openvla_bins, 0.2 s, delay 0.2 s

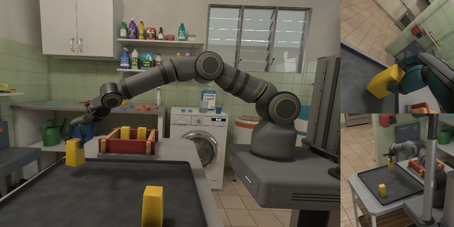R -318 103 629, -17 97 19, -92 -22 31, 37, tips 11 24 105, 21 74 107, 2 74 109. Base. Camera 325, 4 -99 -15

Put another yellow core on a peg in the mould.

129 122 127 128 128 128 73 128 128 128 128 128 128 128 128 128 128 128 128
